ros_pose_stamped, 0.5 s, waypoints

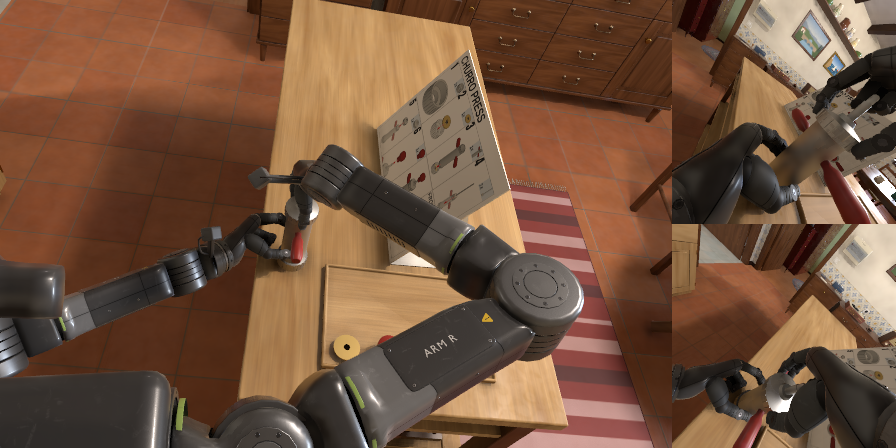R 473 -327 167, -1 0 -100, 100 -1 -1, 52, tips 15 13 124, 25 79 125, 7 80 125, -10 42 56, -22 41 51. L 476 -323 64, -8 -97 -23, -100 9 0, 43, tips 14 -17 124, 24 -74 126, 7 -75 125, -10 -43 56, -22 -42 51. Base. Camera -114 -191 888, 59 -21 -78, -13 -98 17
right_pose: {position: {x: 0.4732, y: -0.3274, z: 0.1674}, orientation: {x: -0.710, y: -0.704, z: 0.002, w: 0.001}}
right_gripper: {position: 0.0517}
right_thumb: {thumb_x: 0.0152, thumb_y: 0.0128, thumb_z: 0.1244}
right_index: {index_x: 0.0251, index_y: 0.0788, index_z: 0.1254}
right_middle: {middle_x: 0.0065, middle_y: 0.0802, middle_z: 0.1254}
right_ring: {ring_x: -0.0100, ring_y: 0.0424, ring_z: 0.0560}
right_little: {little_x: -0.0218, little_y: 0.0414, little_z: 0.0508}
left_pose: {position: {x: 0.4759, y: -0.3232, z: 0.0644}, orientation: {x: 0.530, y: -0.577, z: 0.420, w: 0.458}}
left_gripper: {position: 0.0429}
left_thumb: {thumb_x: 0.0144, thumb_y: -0.0166, thumb_z: 0.1241}
left_index: {index_x: 0.0238, index_y: -0.0742, index_z: 0.1259}
left_middle: {middle_x: 0.0071, middle_y: -0.0748, middle_z: 0.1255}
left_ring: {ring_x: -0.0101, ring_y: -0.0428, ring_z: 0.0556}
left_little: {little_x: -0.0218, little_y: -0.0418, little_z: 0.0509}
base: {forward: 0.0000, left: 0.0000, turn_left: 0.000}

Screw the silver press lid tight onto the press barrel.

right_pose: {position: {x: 0.4737, y: -0.3279, z: 0.1661}, orientation: {x: -0.965, y: -0.264, z: 0.003, w: 0.003}}
right_gripper: {position: 0.0371}
right_thumb: {thumb_x: 0.0171, thumb_y: 0.0395, thumb_z: 0.1195}
right_index: {index_x: 0.0229, index_y: 0.0657, index_z: 0.1233}
right_middle: {middle_x: 0.0062, middle_y: 0.0661, middle_z: 0.1224}
right_ring: {ring_x: -0.0100, ring_y: 0.0434, ring_z: 0.0560}
right_little: {little_x: -0.0214, little_y: 0.0414, little_z: 0.0507}
left_pose: {position: {x: 0.4769, y: -0.3224, z: 0.0640}, orientation: {x: 0.530, y: -0.579, z: 0.417, w: 0.459}}
left_gripper: {position: 0.0287}
left_thumb: {thumb_x: 0.0189, thumb_y: -0.0626, thumb_z: 0.1061}
left_index: {index_x: 0.0211, index_y: -0.0501, index_z: 0.1190}
left_middle: {middle_x: 0.0055, middle_y: -0.0520, middle_z: 0.1174}
left_ring: {ring_x: -0.0105, ring_y: -0.0423, ring_z: 0.0560}
left_little: {little_x: -0.0210, little_y: -0.0409, little_z: 0.0517}
